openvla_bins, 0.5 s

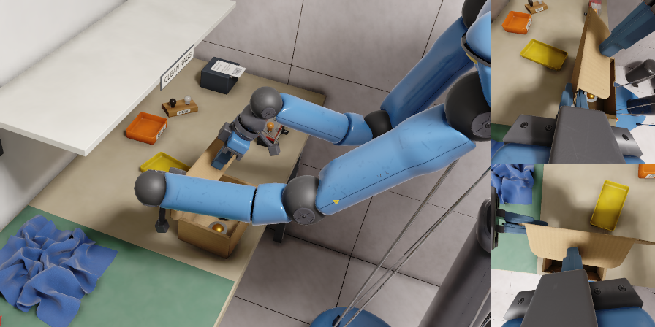R -70 -1 1354, -52 62 58, 10 -64 76, 0. L -151 61 1327, 19 4 98, 93 31 -20, 7. Base. Camera 1085, 11 -76 -64

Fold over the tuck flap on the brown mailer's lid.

145 138 129 127 127 127 109 128 128 128 129 129 128 72 128 128 128
